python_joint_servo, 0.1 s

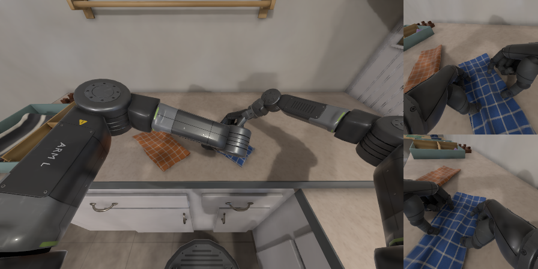R joints 93 40 -100 74 135 -55 -22, 529 -118 14, -37 32 -87, 65 76 0, 41, tips 16 8 124, 16 84 125, 7 44 74, -10 40 66, -21 39 59. L joints 102 0 -106 100 59 -95 161, 470 -71 14, 34 -28 -90, -64 -77 0, 43, tips 15 -7 124, 15 -86 125, 6 -44 74, -10 -40 66, -22 -39 59. Torso joints 306. Base. Head 0 42. Camera 90 -2 436, 72 0 -69, 0 -100 0
right.servo_j([1.626, 0.693, -1.751, 1.295, 2.349, -0.952, -0.383])
right.gripper.move(0.041)
right.move_thumb(0.016, 0.008, 0.124)
right.move_index(0.016, 0.084, 0.125)
right.move_middle(0.007, 0.044, 0.074)
right.move_ring(-0.010, 0.040, 0.066)
right.move_little(-0.021, 0.039, 0.059)
left.servo_j([1.780, 0.000, -1.856, 1.741, 1.032, -1.652, 2.807])
left.gripper.move(0.043)
left.move_thumb(0.015, -0.007, 0.124)
left.move_index(0.015, -0.086, 0.125)
left.move_middle(0.006, -0.044, 0.074)
left.move_ring(-0.010, -0.040, 0.066)
left.move_little(-0.022, -0.039, 0.059)
torso.move(0.306)
base.move(0.000, 0.000, 0.000)
head.move(0.001, 0.733)

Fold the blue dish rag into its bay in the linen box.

right.servo_j([1.621, 0.693, -1.753, 1.297, 2.346, -0.949, -0.385])
right.gripper.move(0.011)
right.move_thumb(0.016, 0.030, 0.122)
right.move_index(0.017, 0.064, 0.123)
right.move_middle(0.007, 0.044, 0.071)
right.move_ring(-0.010, 0.040, 0.063)
right.move_little(-0.020, 0.039, 0.056)
left.servo_j([1.775, 0.000, -1.859, 1.737, 1.031, -1.645, 2.805])
left.gripper.move(0.013)
left.move_thumb(0.016, -0.030, 0.122)
left.move_index(0.017, -0.062, 0.122)
left.move_middle(0.006, -0.044, 0.071)
left.move_ring(-0.010, -0.040, 0.063)
left.move_little(-0.021, -0.039, 0.056)
